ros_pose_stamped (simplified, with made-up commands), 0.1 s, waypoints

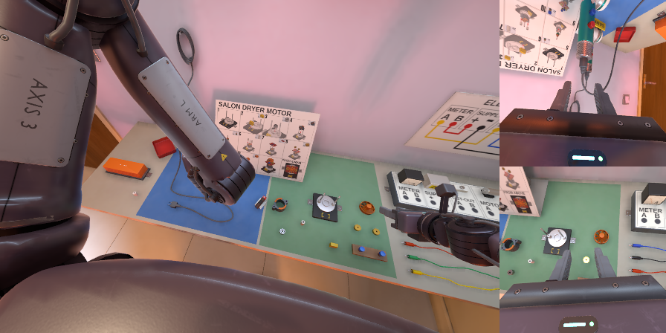R 431 -355 226, 61 11 -79, 17 -99 0, 39. L 477 233 328, 77 43 -47, -49 87 0, 38. Base. Camera 126 13 756, 57 13 -81, 21 -98 0
right_pose: {position: {x: 0.4307, y: -0.3553, z: 0.2259}, orientation: {x: -0.942, y: -0.081, z: -0.325, w: 0.029}}
right_gripper: {position: 0.0388}
left_pose: {position: {x: 0.4773, y: 0.2335, z: 0.3278}, orientation: {x: -0.218, y: 0.831, z: 0.129, w: 0.496}}
left_gripper: {position: 0.0383}
base: {forward: 0.0000, left: 0.0000, turn_left: 0.000}

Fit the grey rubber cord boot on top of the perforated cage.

finished: true
